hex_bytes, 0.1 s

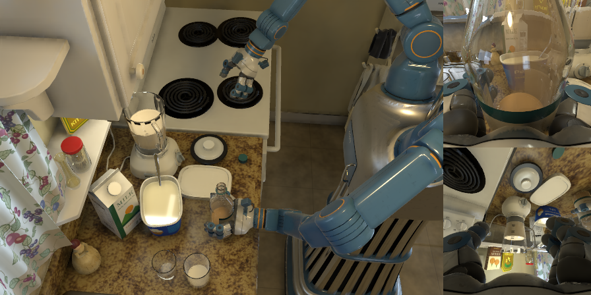R 24 920 968, -53 82 -23, 40 0 -92, 79, tips 0 -52 116, 15 50 117, -15 50 117. L -31 1089 595, -99 0 13, 13 -1 99, 78, tips 0 55 116, 15 -46 118, -15 -46 118. Camera 1190, -1 79 61, 100 1 0

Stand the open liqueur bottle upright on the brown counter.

8008008008008008004EA8008008008008008008008008008008008008008008003E58007AE817800800800800800800
